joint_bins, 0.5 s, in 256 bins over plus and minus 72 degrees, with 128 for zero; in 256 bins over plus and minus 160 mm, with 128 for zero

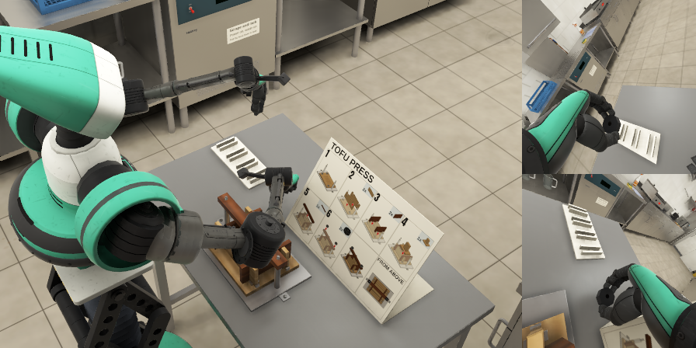R joints 58 15 -86 63 58 -36 9, 535 39 55, -1 0 -100, 71 71 -1, 29, tips 15 25 124, 24 69 125, 6 68 125, -10 40 59, -21 39 53. L joints 53 26 -44 88 14 -104 75, 577 209 271, 1 0 -100, -69 -72 -1, 30, tips 15 -23 124, 24 -68 125, 6 -68 125, -10 -43 55, -22 -42 51. Torso joints 439. Base. Camera -219 -974 1409, 40 59 -70, 83 -56 1

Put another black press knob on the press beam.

131 141 133 139 164 119 73 38 128 128 128 128 128 128 128 128 128 128 129 127 128 129 127 122 130 110 151 132 110 161 39 128 128 128 128 128 128 128 128 128 128 128 128 128 128 128 128 128 128 128
